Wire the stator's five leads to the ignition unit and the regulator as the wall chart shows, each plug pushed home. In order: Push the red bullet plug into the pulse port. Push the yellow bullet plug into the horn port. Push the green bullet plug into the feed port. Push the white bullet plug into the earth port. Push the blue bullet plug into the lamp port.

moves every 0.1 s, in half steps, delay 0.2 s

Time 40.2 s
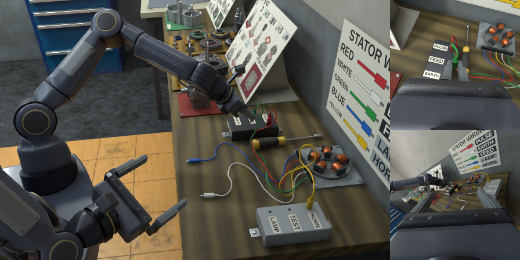C536 R476623378568507573565540435110e393555347 L537662488570570518525499403012e430591505

L505512513506502476500
L502506505505500485500
L500500500502500490500
hold
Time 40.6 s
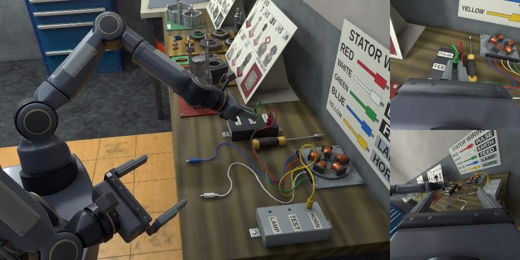C536 R476623378568507573565540435110e393555347 L539665493583553520524500403012e429595510

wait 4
L498498499
L499498497
hold
hold
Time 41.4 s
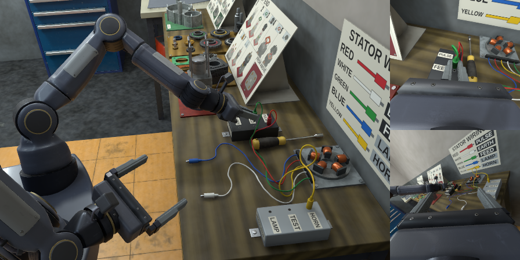C536 R476623378568507573565540435110e393555347 L540665493584551520524500403012e429596511

hold
L498508499
L498518499501500498500
L498520499
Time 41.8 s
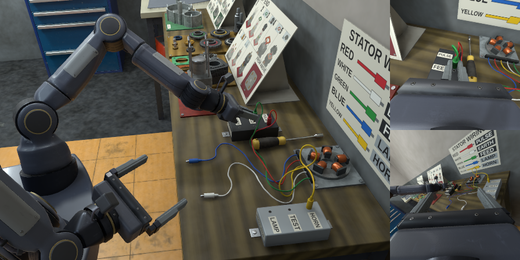C536 R476623378568507573565540435110e393555347 L540666493584551520524500403012e430596511

L497516501
L498516499499500502500
L496520498500500504500
L496526498499500506500
